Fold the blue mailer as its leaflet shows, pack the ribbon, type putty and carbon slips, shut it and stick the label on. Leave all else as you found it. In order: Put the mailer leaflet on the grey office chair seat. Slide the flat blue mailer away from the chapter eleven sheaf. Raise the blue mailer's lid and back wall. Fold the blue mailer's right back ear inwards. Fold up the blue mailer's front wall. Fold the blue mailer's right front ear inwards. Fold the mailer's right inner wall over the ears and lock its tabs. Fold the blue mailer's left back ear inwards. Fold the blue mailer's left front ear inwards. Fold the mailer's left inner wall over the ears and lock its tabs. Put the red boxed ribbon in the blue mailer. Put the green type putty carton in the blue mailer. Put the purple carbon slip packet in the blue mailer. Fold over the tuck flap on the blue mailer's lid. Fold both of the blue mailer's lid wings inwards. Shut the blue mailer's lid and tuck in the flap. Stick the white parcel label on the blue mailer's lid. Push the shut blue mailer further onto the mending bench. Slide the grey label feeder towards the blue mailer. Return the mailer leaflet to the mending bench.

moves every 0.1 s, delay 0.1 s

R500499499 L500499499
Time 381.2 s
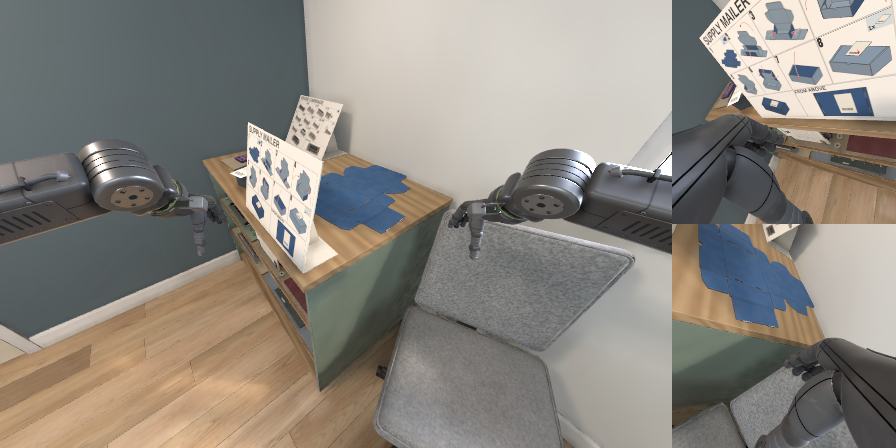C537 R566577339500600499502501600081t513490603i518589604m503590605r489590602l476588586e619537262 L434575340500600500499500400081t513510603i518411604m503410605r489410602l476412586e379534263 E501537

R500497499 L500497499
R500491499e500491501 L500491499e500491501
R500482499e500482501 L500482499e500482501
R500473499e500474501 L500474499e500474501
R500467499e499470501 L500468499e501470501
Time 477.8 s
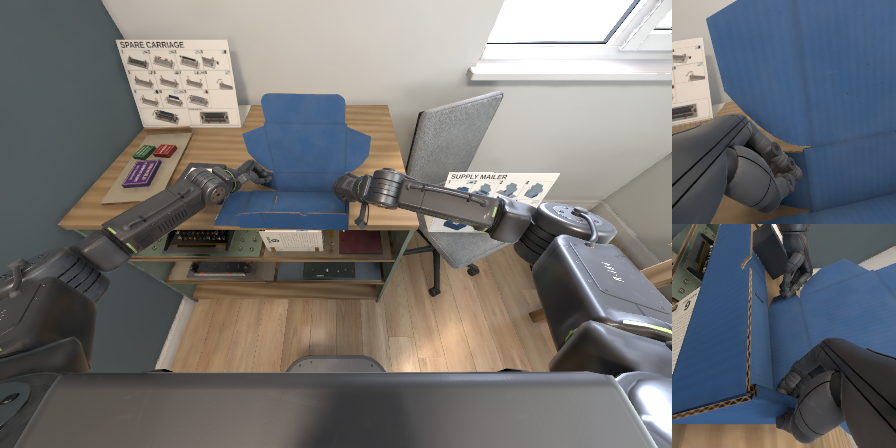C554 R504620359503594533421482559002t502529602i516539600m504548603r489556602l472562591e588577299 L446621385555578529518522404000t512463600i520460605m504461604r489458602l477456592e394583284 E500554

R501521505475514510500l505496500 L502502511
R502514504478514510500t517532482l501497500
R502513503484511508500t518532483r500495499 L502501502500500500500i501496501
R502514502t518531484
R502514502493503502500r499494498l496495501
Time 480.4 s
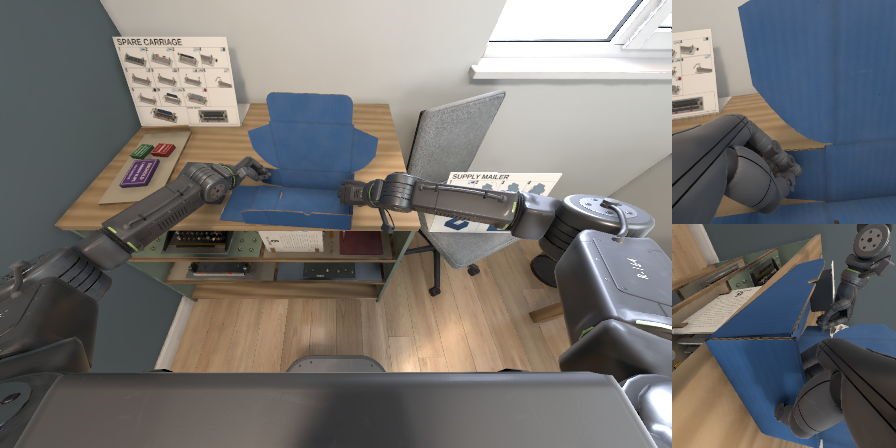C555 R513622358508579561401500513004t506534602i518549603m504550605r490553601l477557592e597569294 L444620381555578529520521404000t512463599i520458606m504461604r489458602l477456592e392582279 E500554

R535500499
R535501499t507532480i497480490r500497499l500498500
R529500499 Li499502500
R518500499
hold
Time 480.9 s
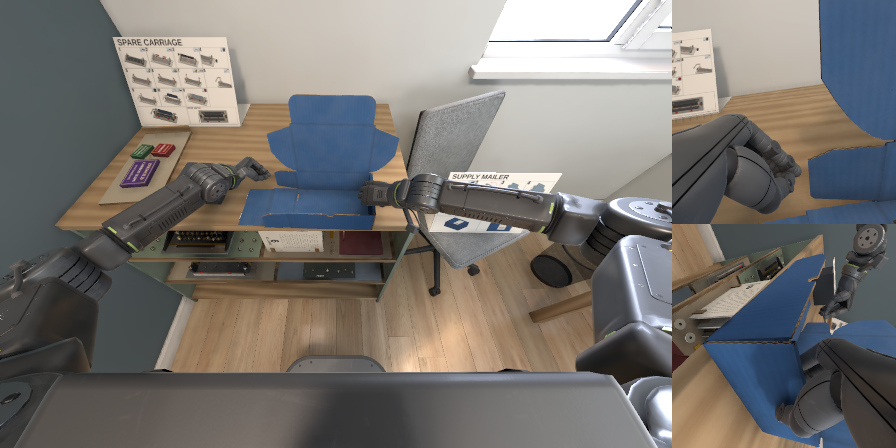C555 R526622358507579561401499513003t505533602i517548603m504550605r489552601l477554592e604565289 L444620381555578529520521404000t512463599i519458605m504461604r489458602l477456592e392582279 E500554

Rt507532481i499481491l500498500
R501500500
hold
R501500499
R504500495501498499500r501498500l500499500
R507500490500496499500
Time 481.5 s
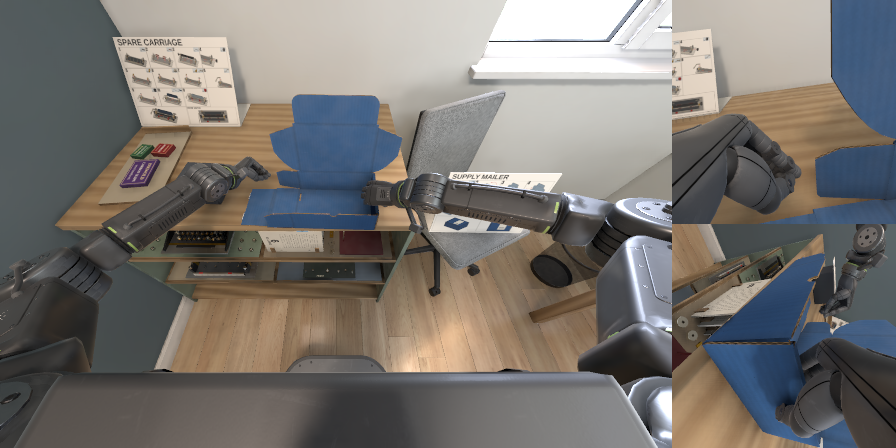C555 R527622358508579561401500513003t505533602i518548603m504550605r489551601l477553591e605564288 L444620381555578529520521404000t512463599i519459605m504461604r489458602l477456592e392582279 E500554

R509500486500494499500t506532480l500499500
R510499486500494500500
R508500489
Rt504527486i498484493m500493497l500499500
Rt501511496i499494498m500497499r500499500
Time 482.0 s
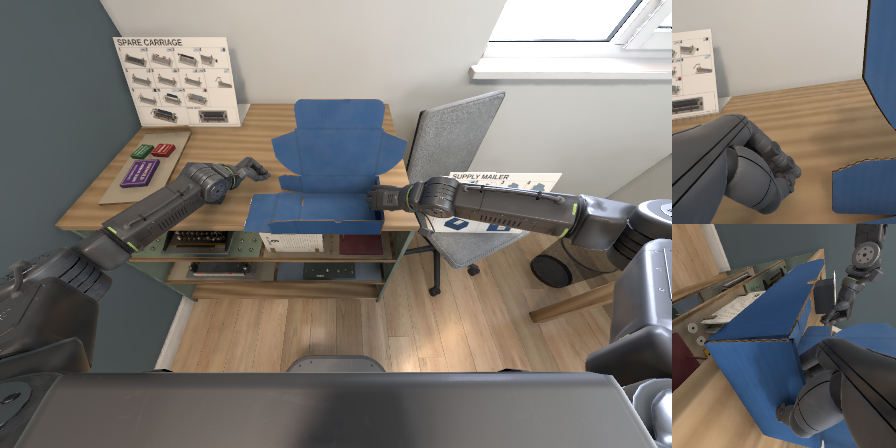C555 R530622353504579561400499507003t504533602i518548604m504550605r490551602l477552592e609562285 L444620381555578529520521404000t512463599i519459605m504461604r489458602l477456592e392583279 E500554

Rt501500500i501500500m500501500r500501500l500501500
Rt502499500i503501500l500502500
Rt501499500i501502500m500502500r500502500l500503500
Rt500499499i501502500m500503500r500503500l500503500
Rt501495500i501506501m500505500r500506500l500505500
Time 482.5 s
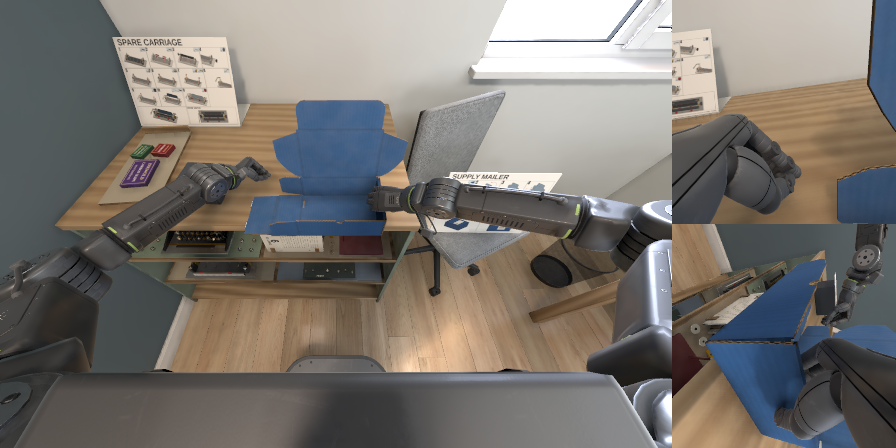C555 R530622353504579561400500506009t504530603i518550604m504552605r490553602l477554592e609562285 L444620381555578529520521404000t512463599i519459605m504461604r489458602l477456592e392582279 E500554

Rt505486501i500513501m500510500r500510500l500510500
Rt506486502i500513501m499510500r500511500l500510500
Rt506490501i499508500r499506500
Rt504496501l500503500
hold
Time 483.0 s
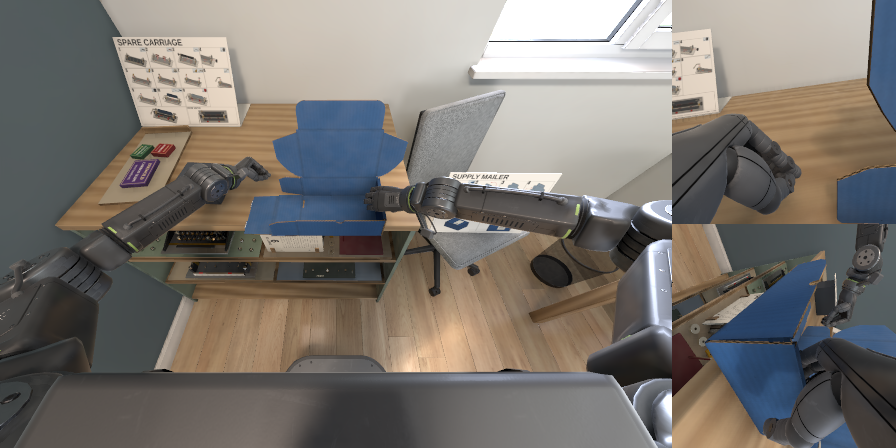C555 R530622353504579561400500506036t511515604i518564605m504563605r490564602l477565592e609562285 L444620381555578529520521404000t512463599i519459605m504461604r489458602l477456592e392582279 E500554

Rl500501500
hold
hold
Ri500500501
Lt496502500
hold
R501500498 Li501500500
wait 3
R499494500505498497500 L516501515500503500500i499500500
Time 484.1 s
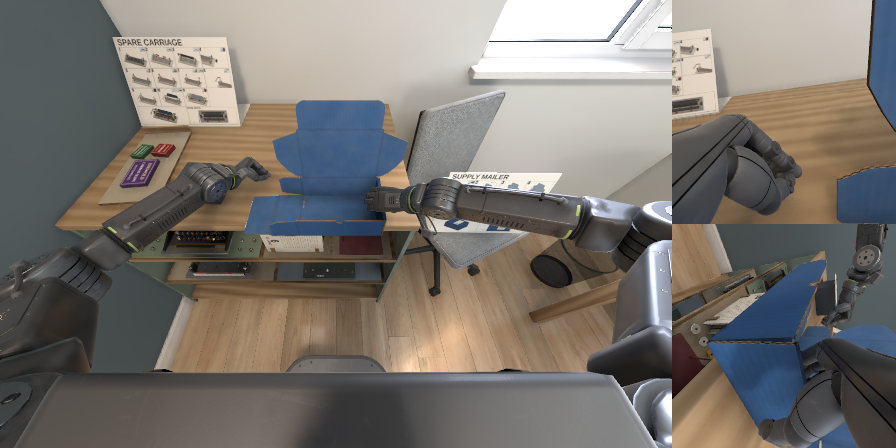C555 R530622353504579561400500506037t512515604i518564606m503564605r489564602l477566592e609562285 L444620381555578529520521404000t512463599i520459605m504461604r489458602l477456592e392582279 E500554

R499488502509496494500 L529502528500505500500
R499485503512494491500 L529501527
R499483503513494491500 Lt495502501
R499480499513496492500
R499476495513497493500
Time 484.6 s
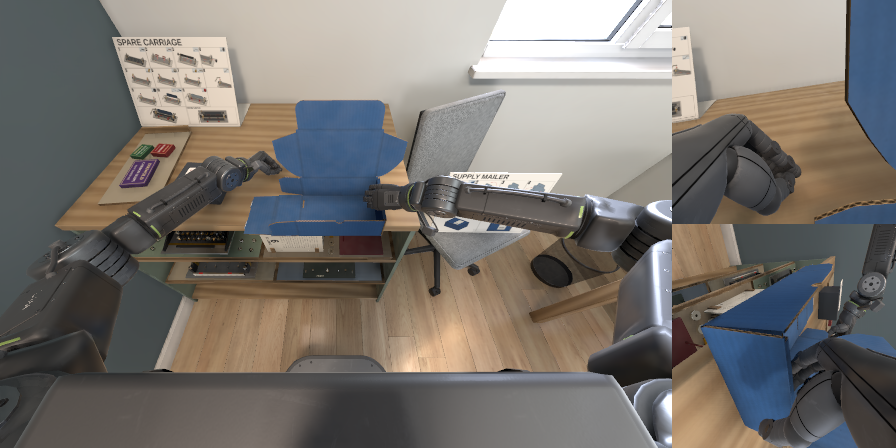C555 R530617354507569572400509500037t512515604i518564606m503564605r489564602l477566592e609561284 L452621389556578526516520403000t512463599i519458605m504461604r489458602l477456592e399582287 E500554

R499474494513498494500
R497476495512499495500t500503500i500496500m500497500r500498500l500497500
R482488498505504501500t500505500i500494500m500495500r500496500l500495500
R466500500498510506500t500505500i500494500r500496500l500495500 Li500501499
R458509502492514510500t500505500i500493500m500495500r500496500l500495500
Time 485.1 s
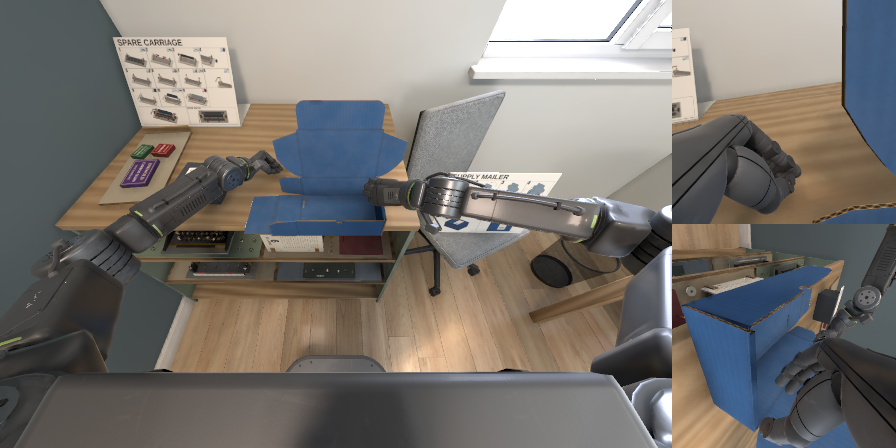C555 R527608353511558581401515502030t512518605i518560606m503560605r489562602l477562592e608564285 L452621389556578526516521403000t512463600i519458606m504461604r489458602l477456592e400583288 E500554

R460513503490515512500t500504500i500493500m500495500r500496500l500495500
R468514504489515512500t500504500i500493500m500495500r500496500l500495500e472521519 L500499499
R475514504489515512500t500504500i500493499m500495500r500496500l500495500e475518515
R481514503488515512500t500504500i500493499m500495500r500496500l500495500
R485513503488514512500t500504500i500494500m500495500r500496500l500495500 Lt496501500
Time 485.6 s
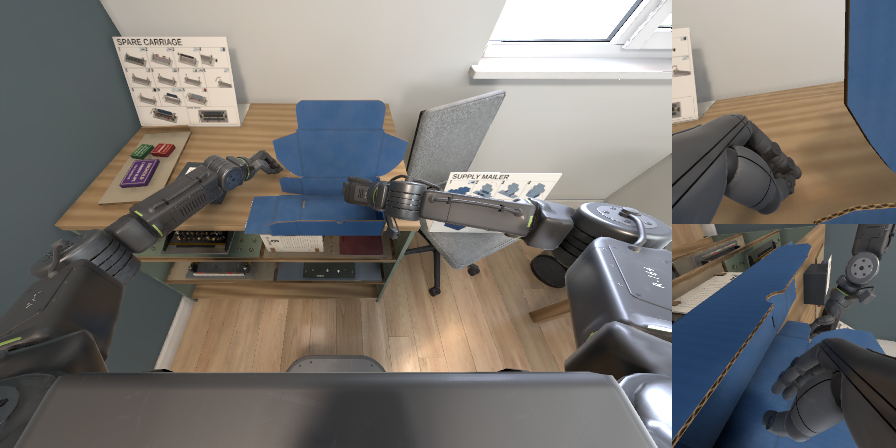C555 R512614355517572568403500524015t512524605i518549605m504553605r489556602l477555592e596573293 L452620389556578526516521403000t511464600i519460605m503461604r489458602l477456592e400582287 E500554

R489512504487514512500t500505500i500495500m500495500r500496500l500495500
R491512504487514512500t500505500i500495500m500495500r500496500l500495500
R494511503487514511500t500505500m500495500r500496500l500495500 Lm499499501
R496511503487513511500t500505500m500495500r500496500l500495500
R498509503486513511500t500505500m500496500r500496500l500496500
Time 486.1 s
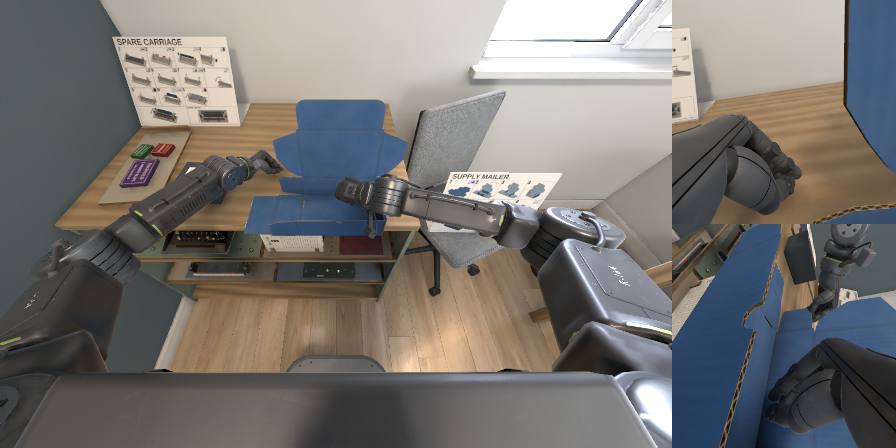C555 R508620356515586548411490545000t513531605i518542606m504545605r489549602l477547592e590578295 L452620389556578526516521403000t510464600i519460605m503460605r489458602l477456592e400582287 E500554

R499508503486513512500t500506500r500496500
R499507502486513512500t501510497i499494498m500497499r500495500
R500506502486513511500t502519491i499489495m500495497r500496500 Li500499500
R501505502486513511500t501509497i500495498m500497499 Lm501501499
R501504502486513511500t501505498m500499499
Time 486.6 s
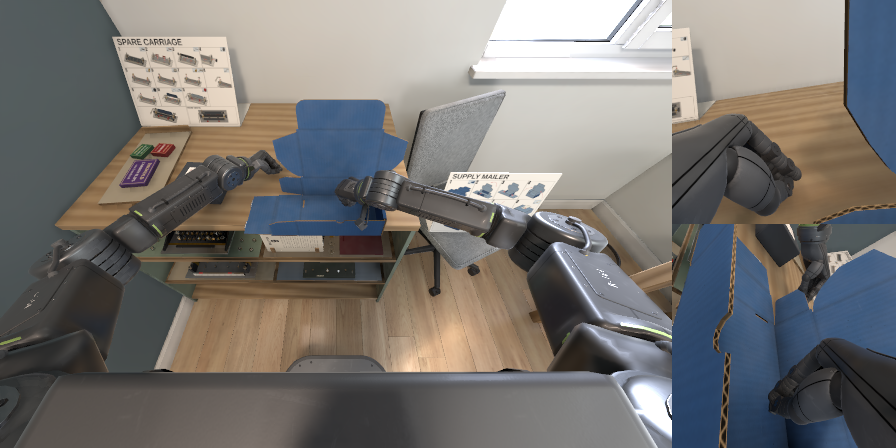C555 R507624357507596526424488564000t512537604i518542605m503541605r489543602l477544592e588581295 L452620389556578526516521403000t508465600i518462604m502459606r489458602l477456592e400582287 E500554

R502503502486513511500t501502499i499497499m500499500 Li500498501
R502502501486512511500t501503499
R502501500490509508500t501504499 Li500499500
hold
hold
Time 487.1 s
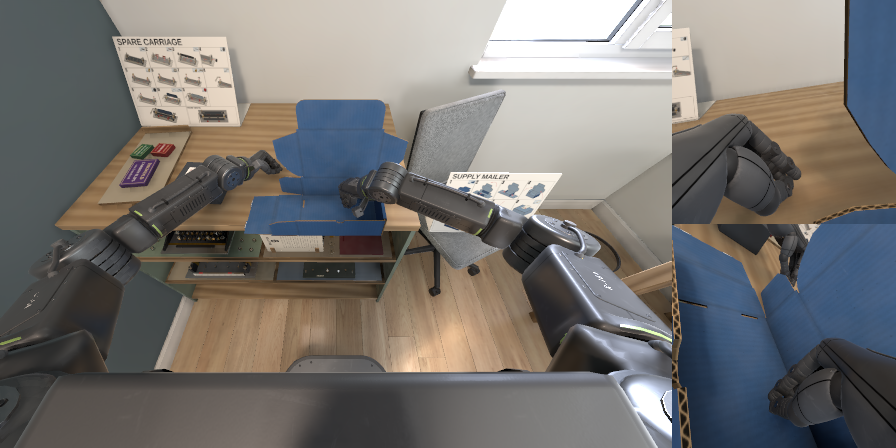C555 R507626357495600507438491578000t512535604i518543606m503541605r489542602l477544592e587582295 L452620389556578526516521403000t508465600i518461604m503459606r489458602l477456592e400582287 E500554

Rt501503498i500497499 Lt498499500
Lt498511502i500498501m500500499
Lt498508502
R500503499t501504499 L506499499
R500508499 L516499498t501502501m500500501
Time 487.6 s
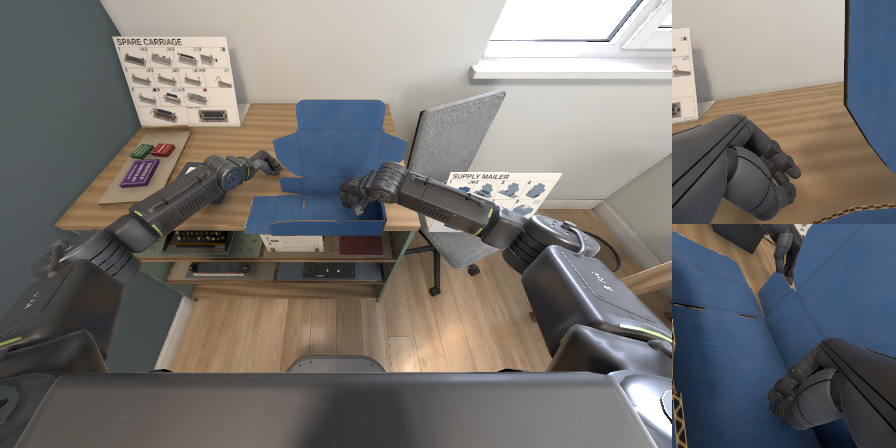C555 R507626357495600507438491578000t512535604i518542606m503541605r489542602l477544592e587583295 L453620389556578526516521403001t507472602i518458605m503459605r489458602l477456592e400583287 E500554

R500513498i499497499 L526499497500501500500t502501501m500500501
R500516498 L530499496t503500501
R500514498 L523498489t502499501
L508497476t502502501
Rt501510496i500494497m501498498 L494498464t503487496i499508497m501504498
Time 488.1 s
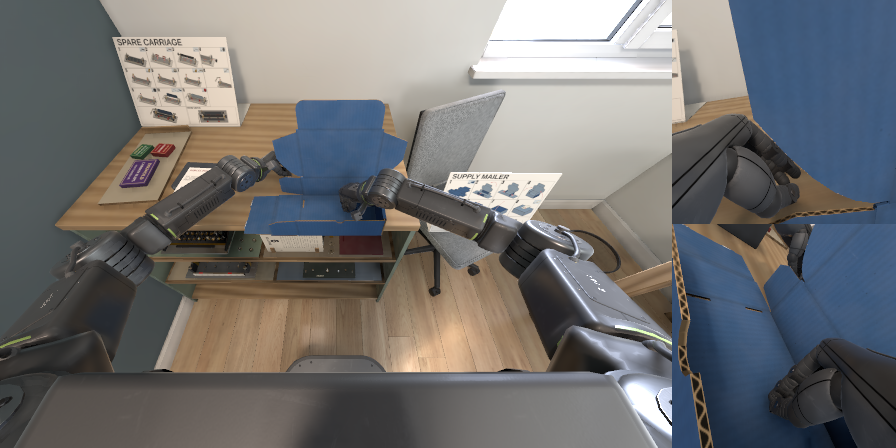C555 R507630357494600507438491578000t512536604i517543606m503541605r489542602l477544592e586585294 L462620386557578526515521403002t510473603i518459605m503459606r489458602l477456592e402586287 E500554

Rt504525488i499485493m501494496 L487498459t505473487i498516492m501508495
Rt507536477i498478488m501490494 L491499458t506465479i497520488m501510493e474501471
Rt507536476i498478488m501490494 L502501458t505473484i498516491m500508495e481504474
Rt508532477i498479488 L516501461t504483491i499509495m500507496e490508480
L527502465t503492496i500504498m499505497
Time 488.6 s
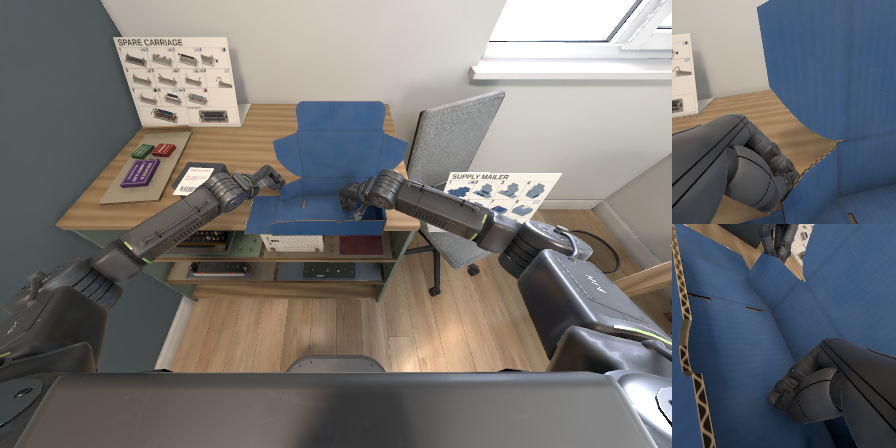C555 R507631357494600507438491578000t511542602i517539604m503541604r489542602l477544592e587585294 L461620369557578526515521403000t510462600i517465603m504458605r489458602l477456592e393589275 E500554

L535502474t502500500i501500501m499503499
L541504484t501507502i501499500m501504500r500504500l500504500
L543504496i500496502m501500500r501500500l500501500
L542505508l500499500
Rt506524484i498484491m502492496 L536504515r500498500
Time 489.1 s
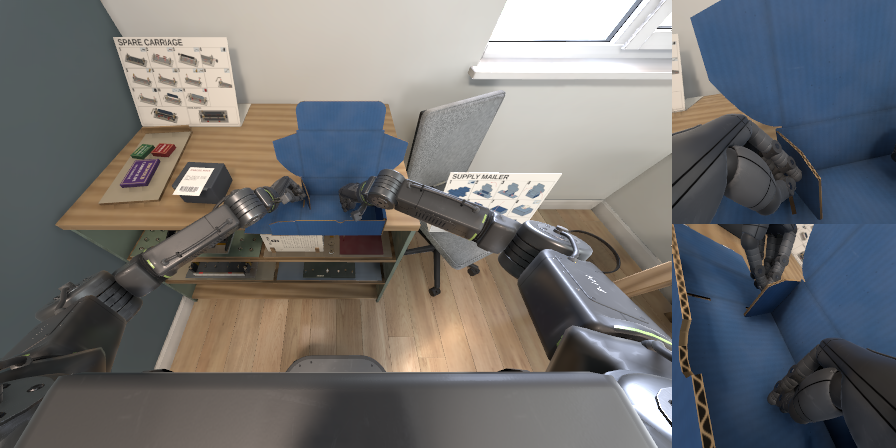C555 R507631357494600507438491578000t511543602i518539604m503541604r489542602l477544592e586585294 L477622363557578526515521403000t510467601i519461604m503459605r490459602l477457592e401597277 E500554

Rt504517490i499489495m501495498 L527503518
Rt502509495i500494498m501497499 L517500515t502492498i499504499m500503499
Rt501500499i502499500m501499501 Lt502490497i499505498
Rt501496500i502501500m501500501 L499495498t502490497i499506498
Rt500497500 L488486484t501499500i499500500m501500500e482492493
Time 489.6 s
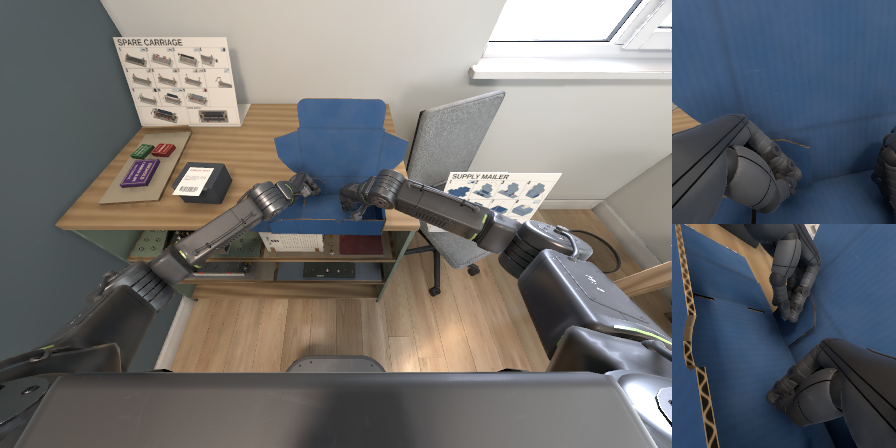C555 R507631357494600507438491578000t511539602i520540605m503541604r489542602l477544592e586585294 L484622368557578526515521403000t511465601i519462604m503460605r489458602l477456592e408598281 E500554

Ri500501500m500501501e499498502 L475475477t501503501i499498501m501499500
L462466478
L460467473499502500500
Rt499500499 L467475460498505501500
Rt499499499 L477484446496507502500
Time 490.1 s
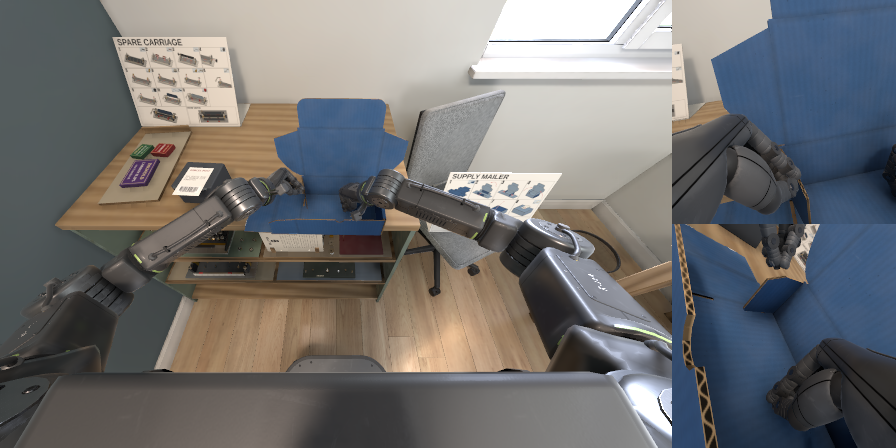C555 R507631357494600507438491578000t511538602i519540605m503540604r489542602l477544592e587584294 L470610357557579524514520403000t511468602i518460605m504459605r489458602l477456592e392590273 E500554

Ri501502501m499502502 L481490439495509502500t501500501
L482494437494511502500i500501500
L480501437493514502500
L483514445492515501500t501499500
L488533458491514499500
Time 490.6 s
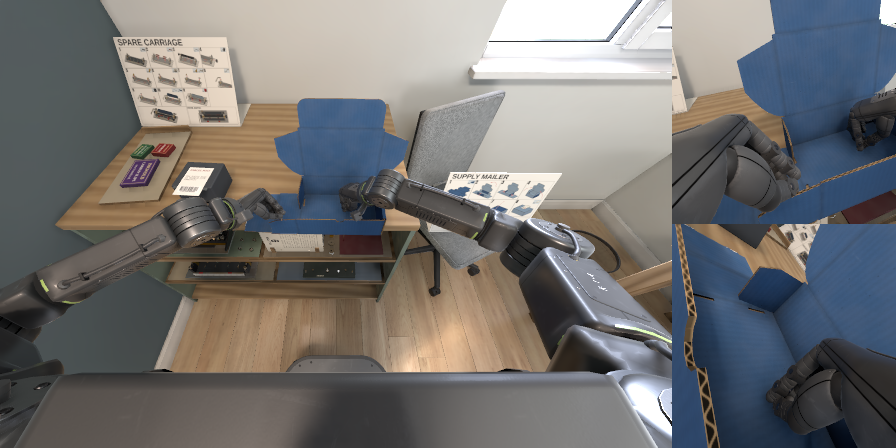C555 R507631357494600507438491578000t511537601i520541605m502541604r489542602l477544592e587584295 L462610331557582509497512401000t511468603i518460605m504459605r489458602l477456592e377576258 E500554

L493537481493511498500
L494526509496507499500t501499500e502500508
L496510530
L501500541
L509498541
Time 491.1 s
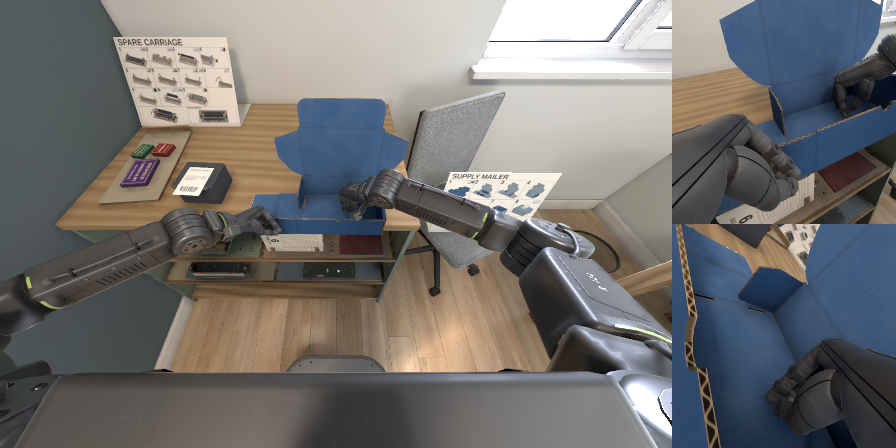C555 R507630358494600507438491578000t511537601i520541605m502540604r489542602l477544592e587584295 L460619334559581497487506401000t511467603i518460605m504459605r489458602l477456592e378575260 E500554

L518497539
Ri500501500 L528498531
L537498521
L542499508
L544499496
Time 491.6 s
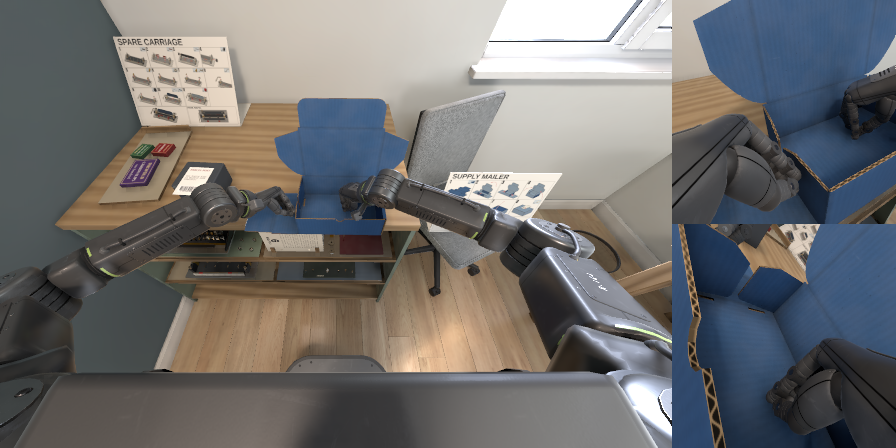C555 R507630357495600507438491578000t511537601i519540605m502540604r489542602l477544592e587584295 L472618346558581497487506401000t511468603i518461604m504459605r489458602l477456592e388584273 E500554

L539500487
L529500482
L518500484t502495499i499503499m500502499
L509500490i499504499
L500499501t503495498
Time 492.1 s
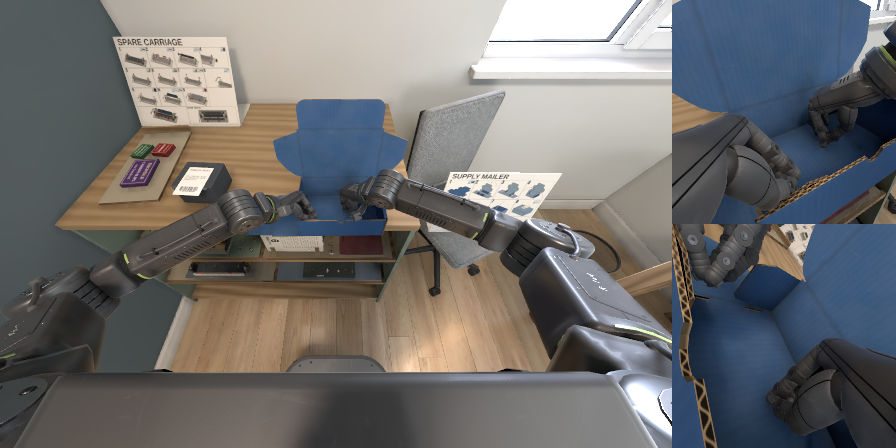C555 R507631357495600507438491578000t511536601i519539604m503539604r489542602l477544592e587584295 L483618341558581498487506401000t511465603i518460605m504459605r489458602l477456592e393590275 E500554

L491497514t503494498i499505498m500503499
L478488521t503493497m500503498
L464476520t503492497i499506497e481471500
Ri501503501 L461474511500498499500t502496499i500502499m500499500r500496501l499497501
Rt500500499m499504503 L469482501499495497500t501514504i501483504m499481504r499482503l497485502
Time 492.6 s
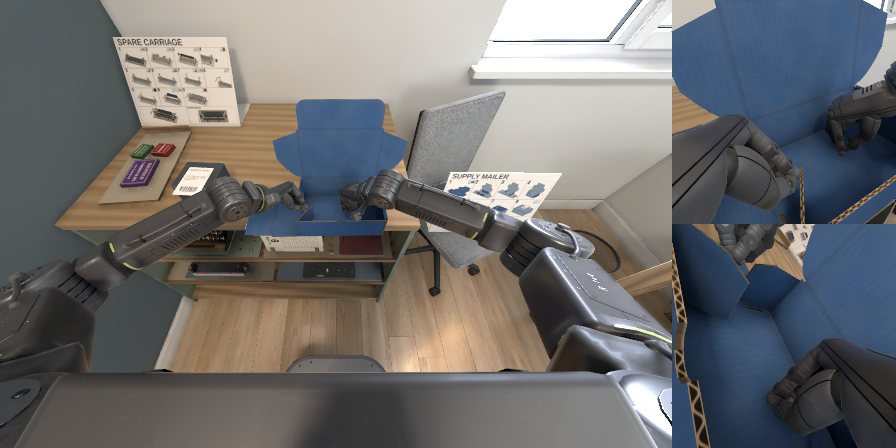C555 R507631357494600507438491578000t511536601i519539605m503539604r489542602l477544592e587584295 L473612347559581498487506401000t511465602i517460605m503459605r489457603l476455592e388582275 E500554

L479494492498492496500t501535503i502462502m500462502r499464502l498468499
L485502488498490495500t501541501i500459500m500463500r500464499l501464495
L488507485498489495500i499471497r501477497
L488509484499489495500m501487497r501488497
L488510484499490496500l501496498
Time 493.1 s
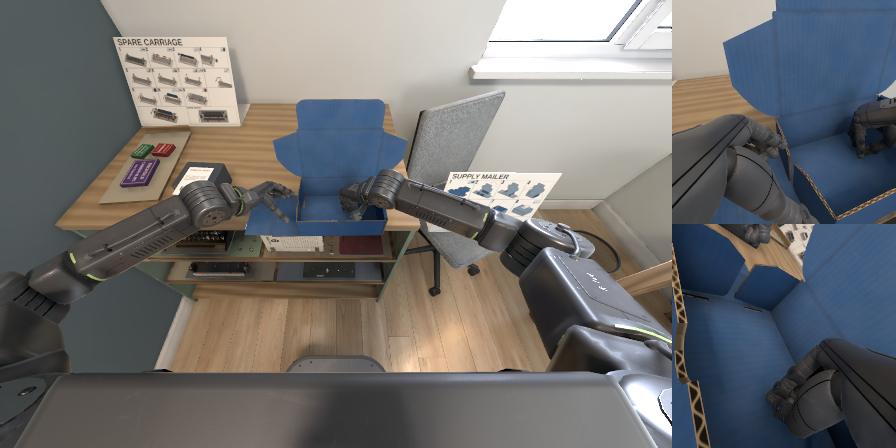C555 R507631357494600507438491578000t511536600i519539605m503539604r489542602l477544592e587584295 L466613343564577505502504400077t512506605i518415606m503417606r489416603l476417588e383581266 E500554

L487510484498490495500
Rm498505503 L487511484498490495500m500499500
L487512483498490495500
L488512484498490495500
L488512484498489496500
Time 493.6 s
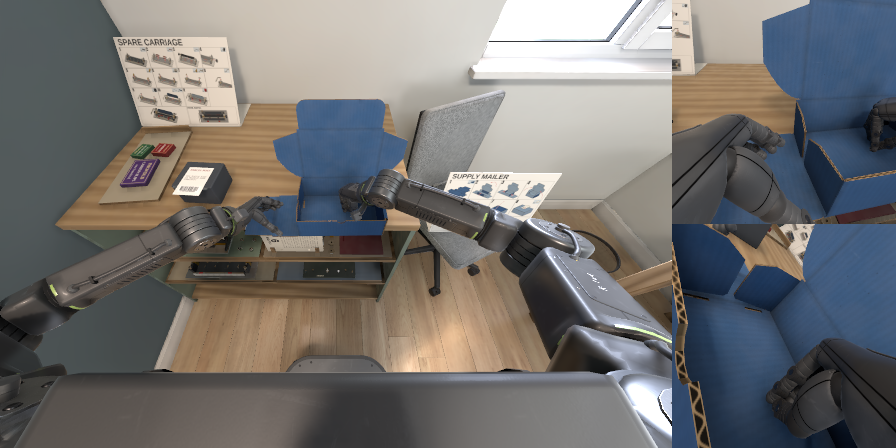C555 R507631357494600507438491578000t511536600i519539605m502539604r489542602l477544592e587584295 L460617337568572513517501402081t512508604i517414605m504414605r489414602l476414587e379581257 E500554

L488513485498489496500
L489513485499489496500
L489513485499490495500
L489513486498490495500
L489513487498490495500
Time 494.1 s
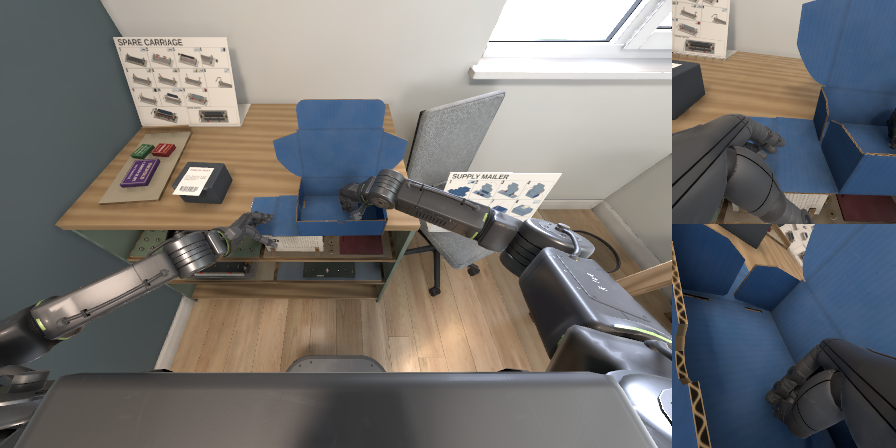C555 R507631357494600507438491578000t511536600i519539605m502539604r489542602l477544592e587584295 L455623331570568522533497406081t512508604i517414605m504414605r489414602l476414587e377582248 E500554

L489513488498490495500
L490513488498489495500
L490512489498489496500
L491512490498489496500
L491514491498489495500r498500500
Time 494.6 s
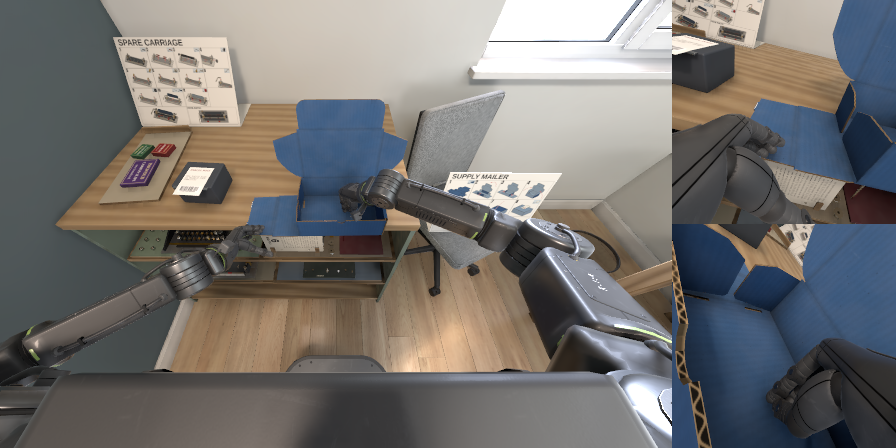C555 R507631357494600507438491578000t511536600i520540605m502539604r489542602l477544592e586584295 L450627326571563532547492412081t512508604i517414605m504414605r495412602l476414587e377584240 E500554

L490516491497489495500
Rm499504502 L490518492496489495500r492502501e504508487
L490518493496489494500m498501500
Ri500501500 L492515495496489494500m496500500r498501500
L492514495496489495500i497499499
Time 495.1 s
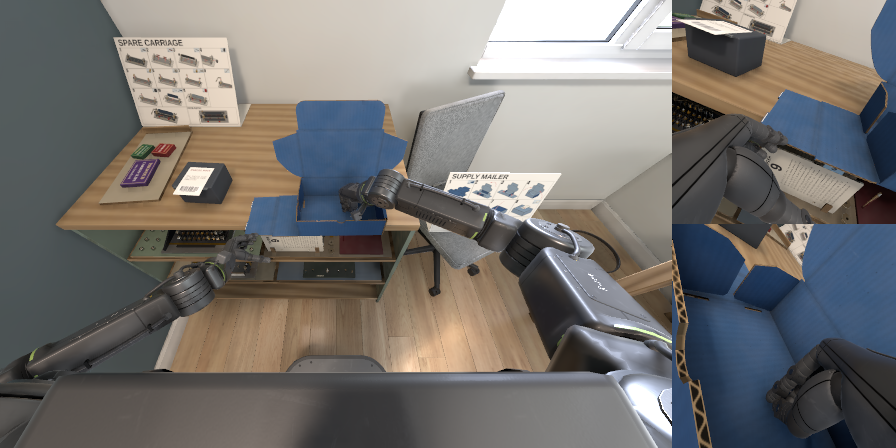C554 R507631358494600507438491578000t511536600i520540605m502539604r489542602l477544592e586584295 L446632324570558542559487420080t512508604i525415606m504414605r489414602l476414587e379588234 E500554

L491514496496488495500
L492514497496490496500i490497499r500499500
L496506499497494497500i496497499
Li499497499
hold
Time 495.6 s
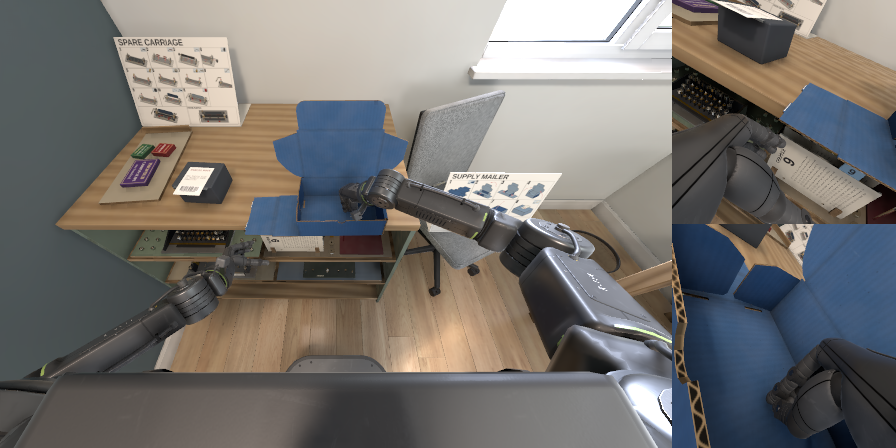C555 R507631357494600507438491578000t511535600i519539604m502539603r489542602l477544592e587584295 L444636323567557547567481428081t512508604i517415606m504414605r489413602l476414587e382592230 E500554

hold
hold
hold
Ri501503501 L501499500
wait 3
L504499512501499500500
L508497522502498501500
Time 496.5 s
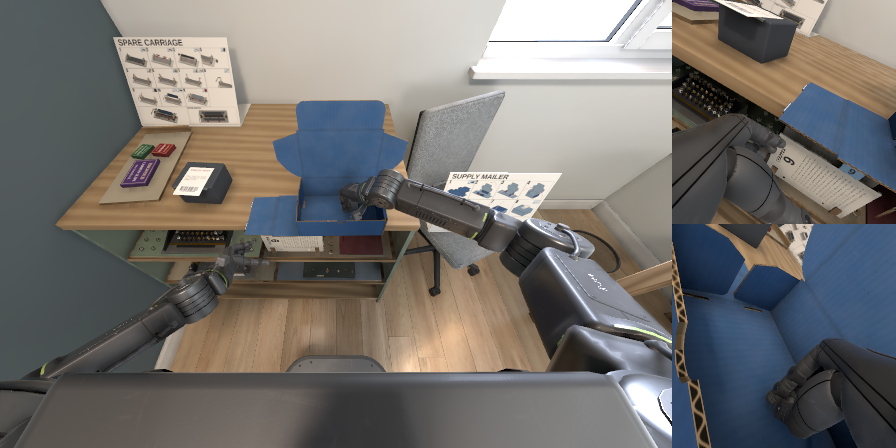C555 R507631358494600507438491578000t511535600i519539605m502539604r489542602l477544592e587584295 L444636324567556548567481428080t512508604i517416606m504414605r489413602l476414587e382592231 E500554

L509491520508498504500
L506485510514499508500i500497499e512515497
L505481502518500510500
L506481499520501511500t500501499i501495498m500499500r500499500l500499499
L511481500520502511500
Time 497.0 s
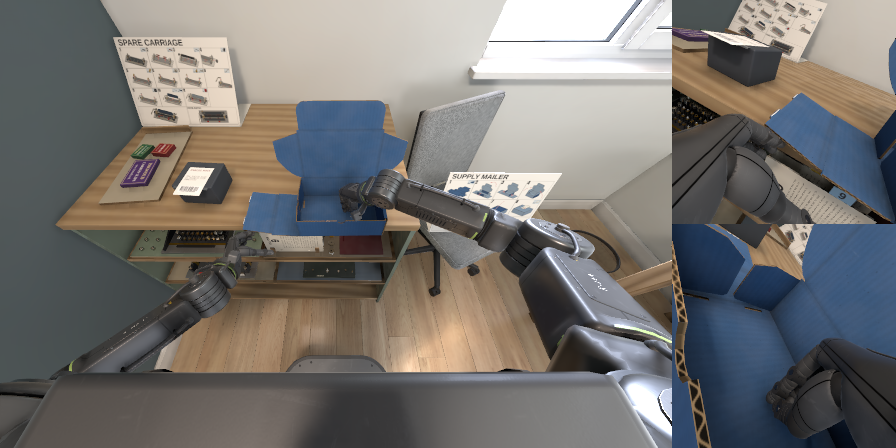C555 R507631357494600507438491578000t511535600i519539605m502539604r489542602l477544592e587584295 L447630329561553559569502427081t512508604i517415606m504413605r489413602l476414587e388600230 E500554

L515483500520503512500t500501500
L519484500518504513500i501496498
L521486500515504515500t500498501i501498499m500502500r500503500l500499500
L524488500510505518500i501499499e510510509
L526489501506504520500t500495500i501500499m500503500r500503500l500501501e507508517
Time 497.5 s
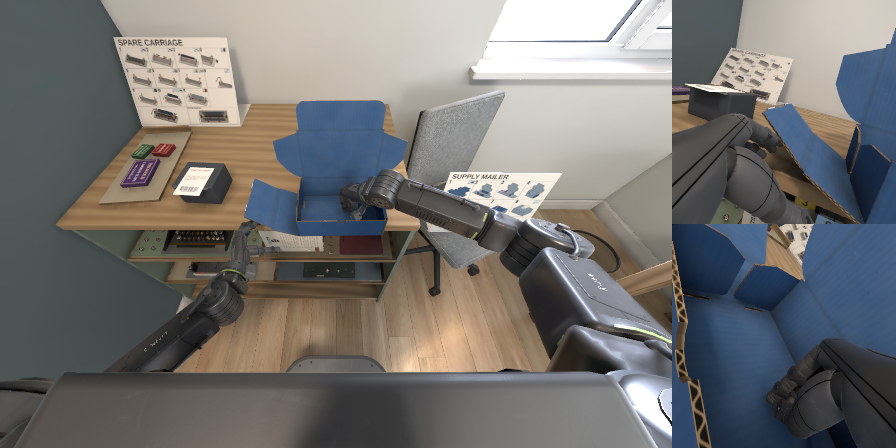C555 R507631358494600507438491578000t511535600i519539605m502539604r489542602l477544592e587584295 L454624330554550568561534428080t512507604i517414605m504414605r489414602l477415587e396607227 E500554

L527490501504503520500t500495501i501500500r500503500
L526490502503503520500t500486502i500505501m500504500r500501500l500501500
L523485505503504520500t500502500i501500499m500500501
L519479509503506520500t500505499i501498499m500499500r500498500l500498499
Rt499501500m500503502 L515477511504509519500i501495498
